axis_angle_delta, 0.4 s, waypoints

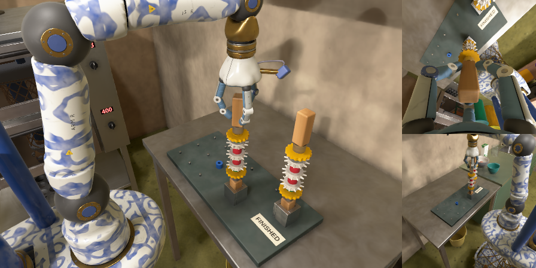R 444 -58 319, 0 1 -100, -98 -22 0, 28, tips 0 -23 146, 20 11 146, -18 10 145. Base. Camera 94 -488 661, 40 71 -58, 85 -52 -5

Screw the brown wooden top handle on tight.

position: 0.0 0.0 0.2; gripper: 3.3; thumb: 0.0 -0.3 0.0; index: 0.3 0.2 0.0; middle: -0.3 0.2 0.0
base: 0.0 0.0 0.0
